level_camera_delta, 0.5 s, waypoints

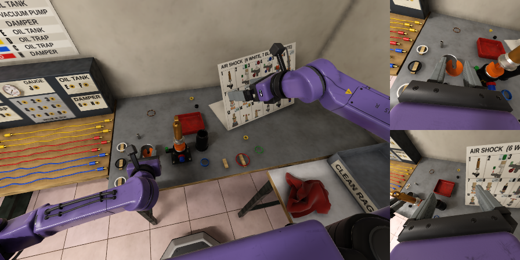R 157 362 440, -48 62 62, 79 0 61, 94. L -171 543 310, -16 50 85, 98 0 18, 41. Base. Camera 650, 0 80 60, 100 0 0

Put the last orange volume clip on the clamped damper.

R500500500 L617494495500506500494 B500500500
